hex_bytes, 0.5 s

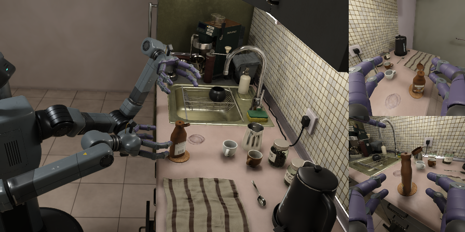R -12 739 1034, 81 26 53, 55 0 -84, 99, tips 22 -59 176, 22 59 176, -22 59 176, -22 -59 176. L 73 571 1210, 54 26 -80, -83 0 -55, 119, tips 22 69 176, 22 -69 176, -22 -69 176, -22 70 176. Camera 853, 3 52 86, 100 -7 0

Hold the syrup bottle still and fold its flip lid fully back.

8927F85C68008008005798008008008008008008008008008008008008027FE7E1800800800353800800800800800800800800800800800800
